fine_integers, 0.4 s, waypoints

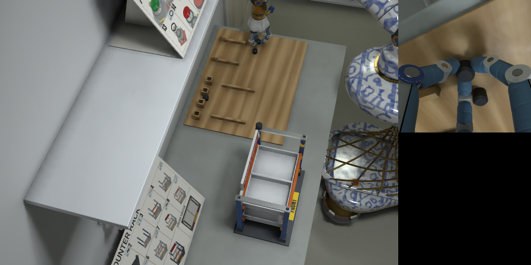R 615 -167 26, 0 0 -100, -58 82 0, 16, tips 0 -15 146, 15 8 146, -14 8 146. Base. Camera 307 1340 1684, 21 -50 -84, -96 -28 -8
61507,-16680,2588,-9497,29939,-64,1610,0,-1528,14639,1495,820,14611,-1369,792,14649,0,0,0

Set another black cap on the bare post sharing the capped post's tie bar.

60578,-14649,8165,-7725,30422,-85,150,0,-761,14314,469,292,14107,-308,192,14098,2,17,1
